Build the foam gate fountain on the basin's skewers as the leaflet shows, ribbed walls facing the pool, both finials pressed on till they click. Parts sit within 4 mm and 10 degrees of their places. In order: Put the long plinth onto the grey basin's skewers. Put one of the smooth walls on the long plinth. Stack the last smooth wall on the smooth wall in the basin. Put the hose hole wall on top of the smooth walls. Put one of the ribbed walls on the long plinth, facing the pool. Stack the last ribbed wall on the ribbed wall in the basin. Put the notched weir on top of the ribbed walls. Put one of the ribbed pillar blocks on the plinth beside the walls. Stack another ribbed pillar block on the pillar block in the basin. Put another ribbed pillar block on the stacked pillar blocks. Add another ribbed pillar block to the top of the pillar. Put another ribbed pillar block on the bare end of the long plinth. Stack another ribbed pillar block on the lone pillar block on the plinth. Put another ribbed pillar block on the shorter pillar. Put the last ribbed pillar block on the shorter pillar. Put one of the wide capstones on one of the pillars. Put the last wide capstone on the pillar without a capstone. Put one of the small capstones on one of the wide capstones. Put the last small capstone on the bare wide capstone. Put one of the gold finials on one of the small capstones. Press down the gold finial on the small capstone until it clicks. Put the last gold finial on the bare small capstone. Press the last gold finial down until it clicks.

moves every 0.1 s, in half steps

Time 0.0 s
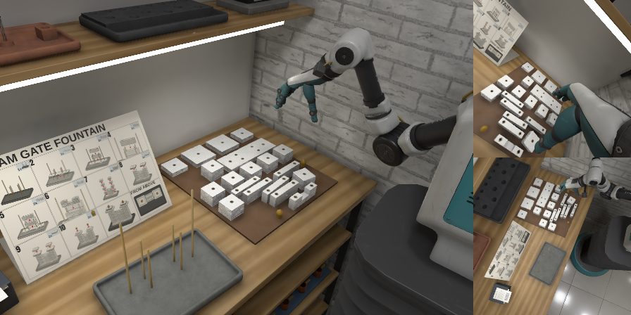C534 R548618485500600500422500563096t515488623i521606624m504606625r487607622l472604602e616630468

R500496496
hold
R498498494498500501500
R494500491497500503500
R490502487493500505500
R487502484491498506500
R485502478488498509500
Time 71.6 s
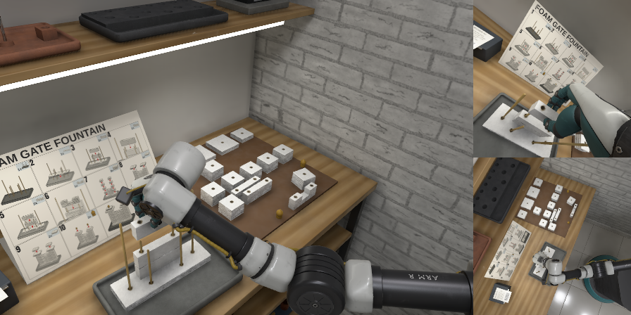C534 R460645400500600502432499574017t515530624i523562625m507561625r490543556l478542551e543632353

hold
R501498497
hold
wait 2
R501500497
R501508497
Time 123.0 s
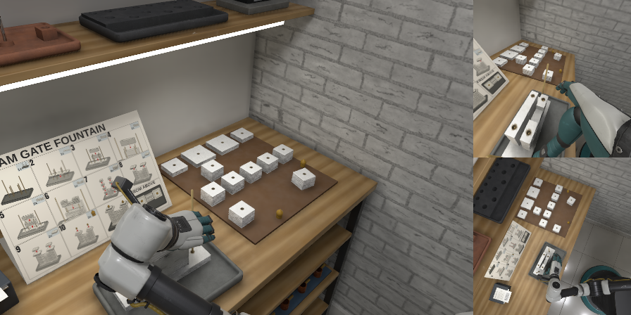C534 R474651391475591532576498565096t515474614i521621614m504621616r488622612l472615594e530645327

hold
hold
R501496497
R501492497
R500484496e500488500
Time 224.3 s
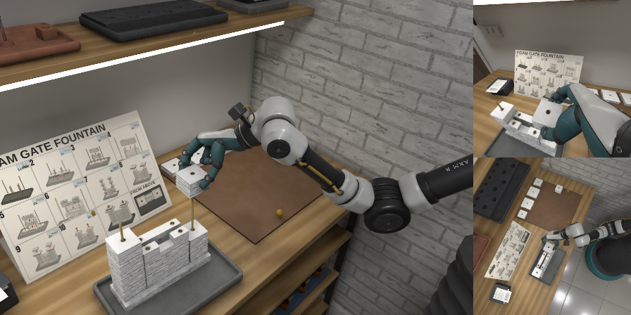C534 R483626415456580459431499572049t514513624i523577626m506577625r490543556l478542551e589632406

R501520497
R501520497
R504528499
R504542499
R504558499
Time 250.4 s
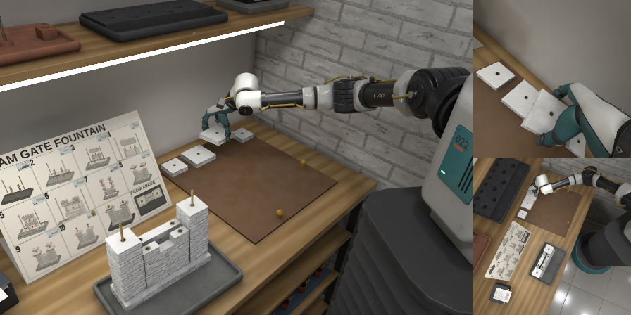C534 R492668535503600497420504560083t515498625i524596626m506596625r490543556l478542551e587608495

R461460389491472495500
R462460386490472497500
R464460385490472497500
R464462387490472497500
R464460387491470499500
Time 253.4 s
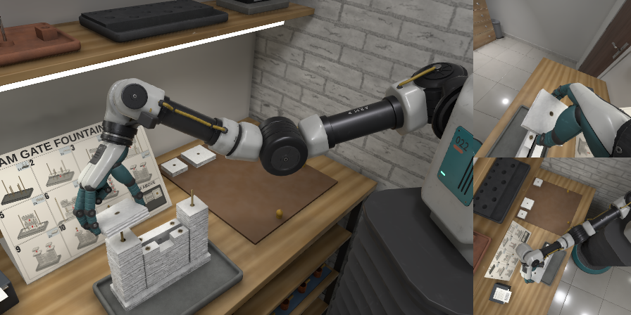C534 R449628385529594482428509431083t515498625i524596626m506596625r490543556l478542551e528601412

hold
R503496497501500502500
R506494498506500510500
R507492497515502522500t500519501i500489501
R510492494521502531500
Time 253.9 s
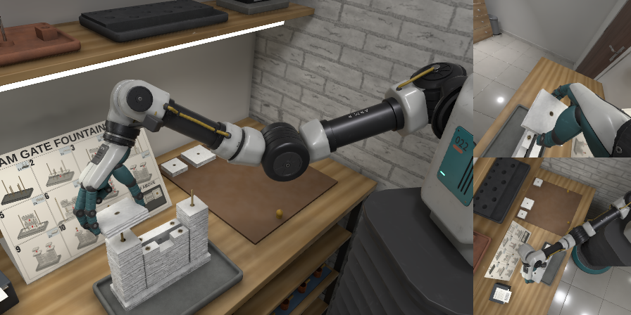C534 R449627385522596486427507432083t515498625i524596626m506596625r490543556l478542551e530605410

R510492494522502534500
R510494494521500532500
R507494497517500526500
R506496498510500513500
hold
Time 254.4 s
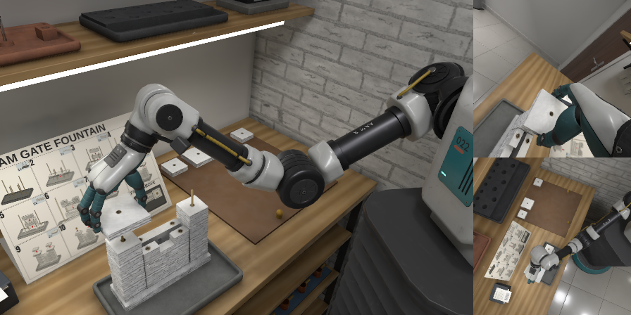C534 R450627384498600500426499433083t515498625i524596626m506596625r490543556l478542551e537615404

hold
hold
hold
Rt500521501i499490501m500490500
R501504497502502499500
R501512497504502499500
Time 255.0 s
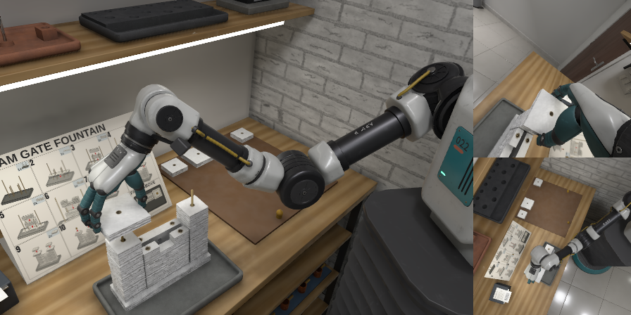C534 R450627384498600501425499433083t515498625i524596626m506596625r490543556l478542551e537615403

R503516497504502499500
R503516497
R504518499
R502520499
R502530499
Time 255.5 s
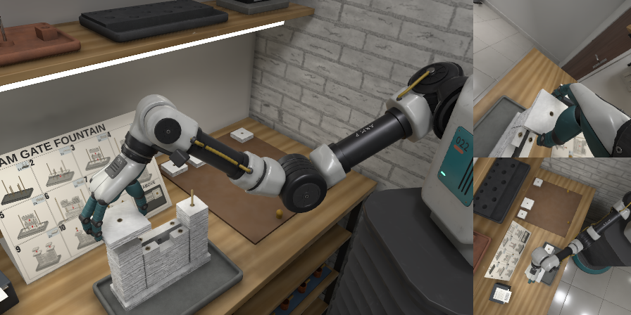C534 R450633384499600502425501434083t515498625i524596626m506596625r490543556l478542551e539617403

R502540499
R504542499
R504532499
R503516497
hold
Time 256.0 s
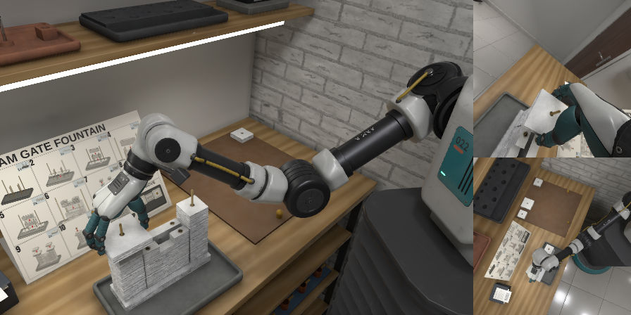C534 R450642384499600502425501434083t515498625i524596626m506596625r490543556l478542551e541621403

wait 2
Rt500511501i500495501m500495500
Rt499500500i500500501m500499500
Rt500498500i500502500m500502500
Rt500496500i500503500m500504500
R502498499t501493499i500505499m500509500r500499502l500499501
Rt501492499i500508499m500508500r500497503l501497503
Rt500495499r500498506l500499504
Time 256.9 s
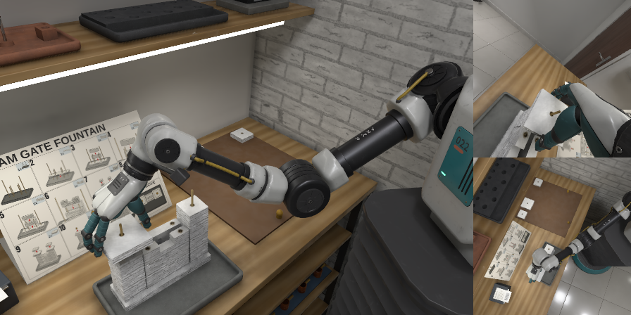C534 R450642384499600502425501434096t515489623i524603625m507605626r490541558l478540552e541621403

R504496499t500499500m500501500r500499504l500499503
R497488508t500502501i500499501m500499500r500500503l500501504
R485472523r500500502l501499504
R479460545500504500500r500500502l501499504
R484462569497510499500r500500502
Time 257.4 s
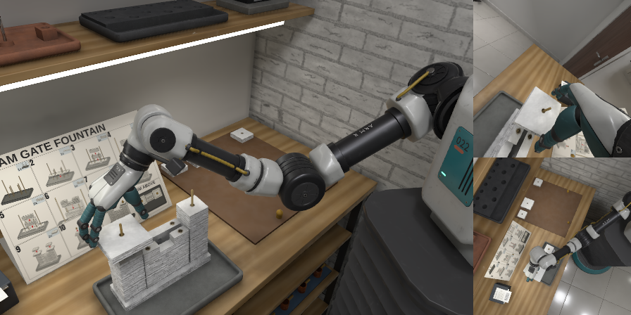C534 R447638389499600503424501435096t515489623i524605624m507606626r490540563l479539558e538618407

R499476586497518499500r500500502
R518492600497526497500r500500502
R535506606497532497500
R543514610495536498500
R548520606495536498500
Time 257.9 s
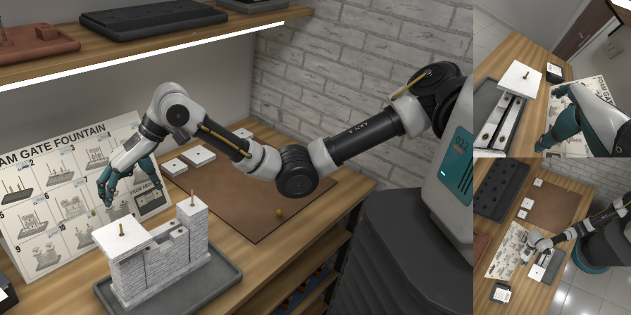C534 R451637415501600499411500454096t515489623i524605624m507606626r490540566l479539560e541625424

R551524607496536495500
R549524603496534495500
R550524605497534497500
R550524605497534497500
R552526606497536497500
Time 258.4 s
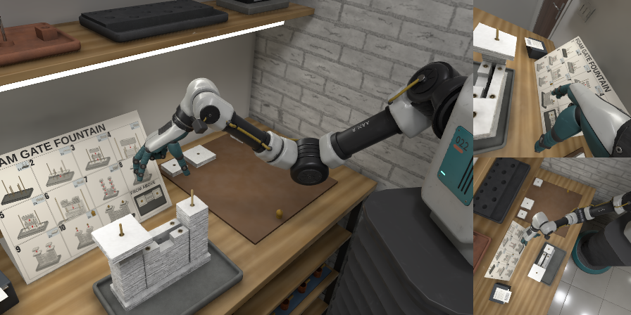C534 R463644443503600494401502484096t515489623i524605624m507606626r490540566l479539560e555633449

R552526604497536497500
R549526603497536499500
R544528607496536500500
R536530608496534500500
R526534610496534500500
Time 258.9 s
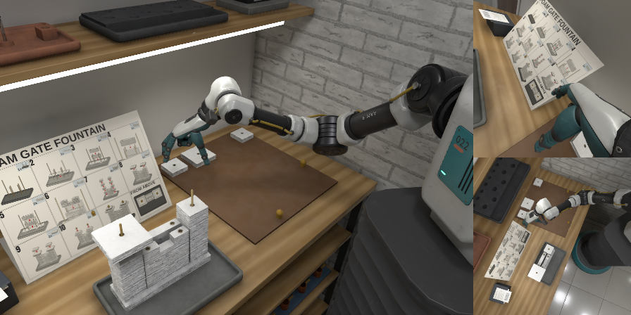C534 R474652471502599490401503516096t515489623i524605624m507606626r490540566l479539560e574628475

R518536611496536500500
R511538611494536502500
R507540611493534505500
R507542611494534507500
R509540610496534506500
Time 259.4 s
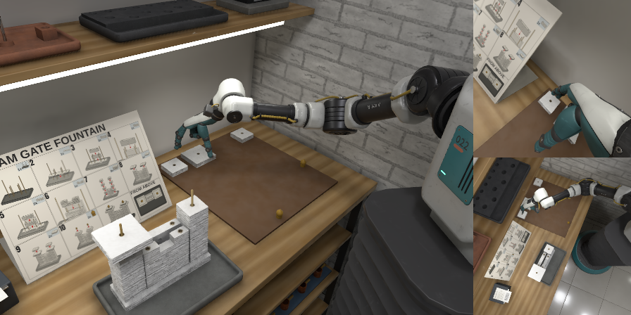C534 R475663500496599484411504545096t515489623i524605624m507606626r490540566l479539560e580620486

R508540609497534508500
R509538606495534510500
R511536593495532509500
R508526570498524507500
R505516541500516504500
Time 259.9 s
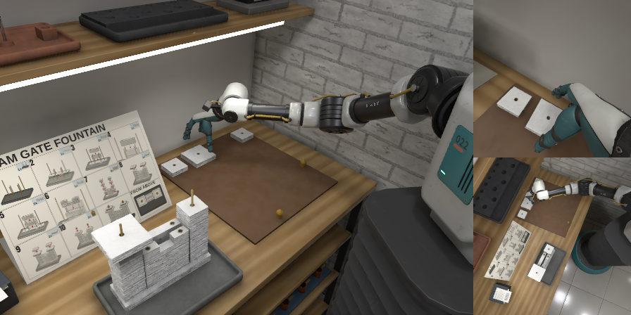C534 R477673525485597482426501567096t515489623i524605624m507606626r490540566l479539560e577619485

R505506517
hold
hold
hold
R500514496
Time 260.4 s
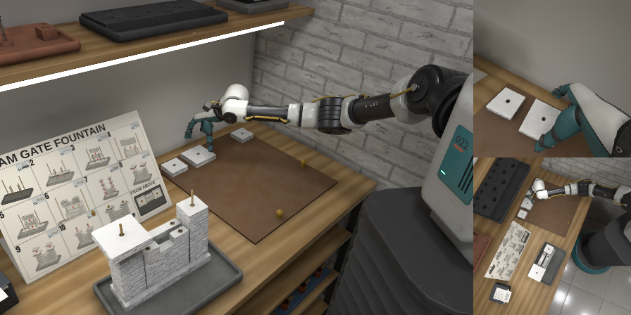C534 R477674528483597483428500570096t515489623i524605624m507606626r490540566l479539560e576619485

R500530496
R500542496
R501540497
R501534497
R502526499
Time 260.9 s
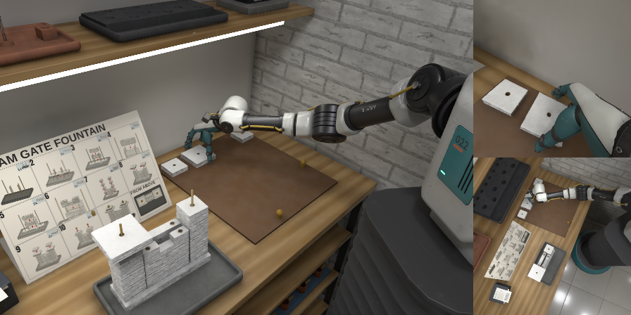C534 R476685528484597482428501570096t515489623i524605624m507606626r490540566l479539560e572623479

R501514497
hold
R503496497
Rt500505501i500493501m500495500
Rt500512501i500492501m500489500
Rt500507501i500493501m500489500
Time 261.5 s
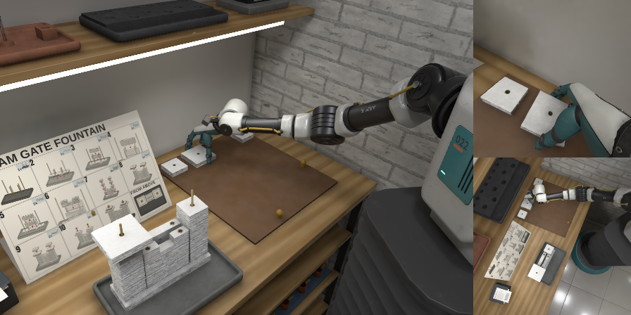C534 R476686528483597483428500570090t515495625i524599625m507600626r490540566l479539560e571624478

Rt499500500i499500500m500496500
Rt500504501i500498501m500499500
Rt500515502i500494501m500497500r500501498l500501498
Rt501523502i500490501m500492500r500500497l501500497
Rt501522501i499489501m500490500r500500497l501500497
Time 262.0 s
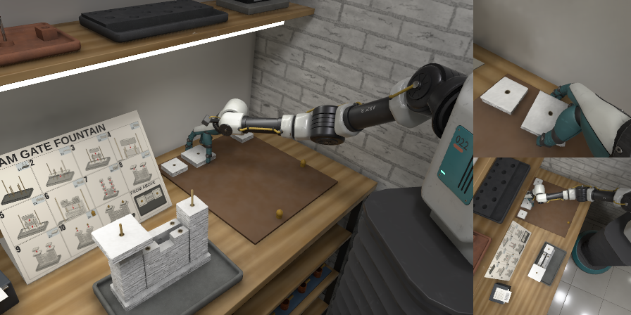C534 R476686528483597483428500570085t515498625i524597626m507598625r490540564l479539558e571624478

Ri499489501r500500497l501500497
Ri499489501m499490500r500500497
R503494497r500500497l500500498
R503484497r500500497l500500498
R504472499
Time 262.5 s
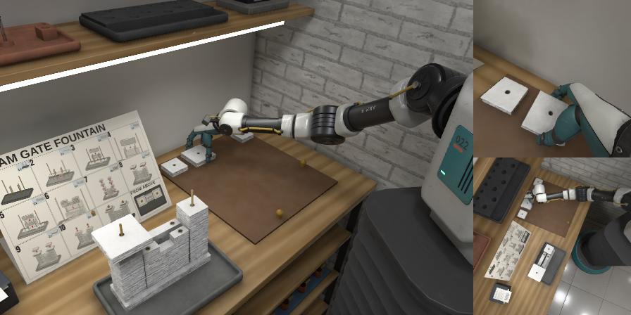C534 R476685528483597483428500570083t515499625i523597625m506597625r490540559l479539554e571624478

R502456499m500490500r500501498l500501498
R501446497
R503442497500498500500
R503448497r499501499l500501499
R503466497
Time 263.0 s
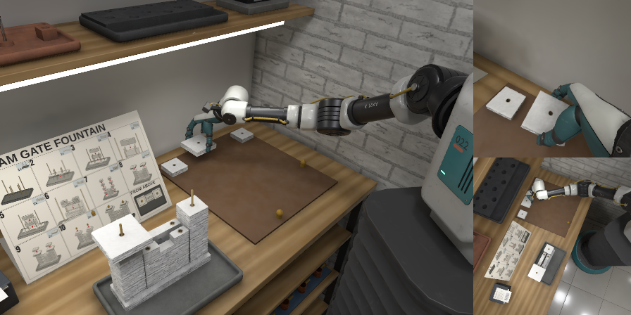C534 R477674528483597483428500569083t515499625i523597625m506597625r490541557l479541552e576620484

hold
Rr500501499l500501499
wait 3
R502494499
hold
R502494499
hold
hold
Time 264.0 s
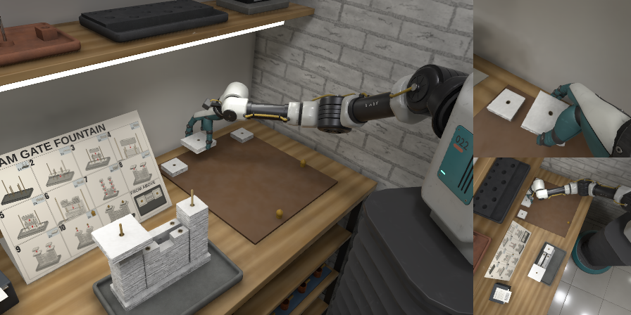C534 R477672528484597482428500569083t515499625i523597625m506597625r490542556l478542551e576619485

R498482468500490500500
R497466437499478498500
R497452409499466496500
R498446396499460496500
R497444389499458496500
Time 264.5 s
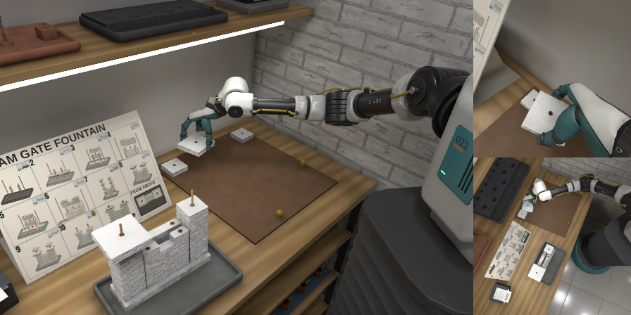C534 R476663509490597479413502550083t515499625i523597625m506597625r490542556l478542551e582616489

R497444389499460496500
R497442389499458496500
R499442387499458498500
R500442386497458499500
R501442388497458499500t499519501r500501500
